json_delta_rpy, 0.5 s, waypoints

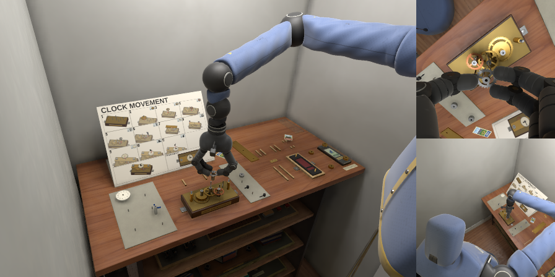R 664 -88 993, 1 1 -100, 95 32 1, 18, tips 0 -22 159, 15 20 160, -15 17 160. Base. Camera 294 612 1630, 42 -74 -53, -86 -52 4

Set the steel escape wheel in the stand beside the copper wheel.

{"arm": {"position": {"x": -15.2, "y": -29.2, "z": -28.3}, "rotation": {"roll": -0.2, "pitch": 0.4, "yaw": -9.7}, "grip": 0.10, "thumb": {"thumb_x": 0.0, "thumb_y": 2.3, "thumb_z": -1.1}, "index": {"index_x": 0.0, "index_y": -1.2, "index_z": -0.9}, "middle": {"middle_x": 0.0, "middle_y": -1.2, "middle_z": -1.0}}, "base": {"forward": 0.0, "left": -0.1, "turn_left": 0.0}}
